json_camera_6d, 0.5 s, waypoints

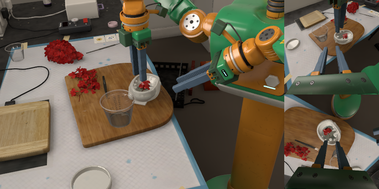R -7 -56 835, 6 80 60, 52 49 -70, 26. L 92 -26 755, -73 33 60, 35 -57 74, 26. Camera 551, -6 -80 -59
{"right": {"position": [-0.007, -0.056, 0.835], "rotation": [0.855, -0.354, 0.380, 0.515, 0.489, -0.704], "gripper": 0.026}, "left": {"position": [0.092, -0.026, 0.755], "rotation": [-0.587, -0.750, -0.304, 0.347, -0.573, 0.743], "gripper": 0.026}}

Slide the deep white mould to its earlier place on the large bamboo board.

{"right": {"position": [-0.009, -0.050, 0.829], "rotation": [0.985, -0.148, 0.091, 0.161, 0.583, -0.796], "gripper": 0.026}, "left": {"position": [0.093, -0.026, 0.755], "rotation": [-0.587, -0.750, -0.304, 0.346, -0.572, 0.744], "gripper": 0.026}}
